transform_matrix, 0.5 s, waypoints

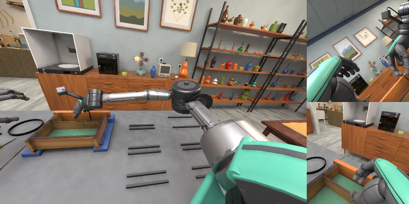R 699 -94 126, 32 44 -84, 92 -35 17, 21, tips 15 29 124, 24 65 125, 6 65 125, -10 40 66, -21 39 60. L 720 68 202, 49 -69 -53, -18 52 -84, 69, tips 15 -5 124, 21 -89 125, 4 -89 125, -12 -89 121, -27 -90 109. Base. Head -42 21. Camera 138 -63 460, 63 -63 -46, -67 -74 10
right matrix: 0.221 0.921 0.322 0.699 0.825 -0.352 0.441 -0.094 0.520 0.168 -0.838 0.126; gripper: 0.021; thumb: 0.015 0.029 0.124; index: 0.024 0.065 0.125; middle: 0.006 0.065 0.125; ring: -0.010 0.040 0.066; little: -0.021 0.039 0.060
left matrix: -0.853 -0.178 0.491 0.720 -0.505 0.517 -0.691 0.068 -0.131 -0.837 -0.531 0.202; gripper: 0.069; thumb: 0.015 -0.005 0.124; index: 0.021 -0.089 0.125; middle: 0.004 -0.089 0.125; ring: -0.012 -0.089 0.121; little: -0.027 -0.090 0.109
base: 0.000 0.000 0.000
head: -0.741 0.368

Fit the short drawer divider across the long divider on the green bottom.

right matrix: 0.222 0.920 0.322 0.699 0.825 -0.354 0.441 -0.094 0.520 0.167 -0.838 0.125; gripper: 0.020; middle: 0.005 0.065 0.125; ring: -0.010 0.040 0.065; little: -0.020 0.038 0.060
left matrix: -0.853 -0.179 0.490 0.720 -0.506 0.518 -0.690 0.068 -0.130 -0.836 -0.532 0.201; gripper: 0.070; thumb: 0.015 -0.004 0.124; ring: -0.012 -0.090 0.121; little: -0.027 -0.092 0.109
base: 0.000 0.000 0.001
head: -0.732 0.373
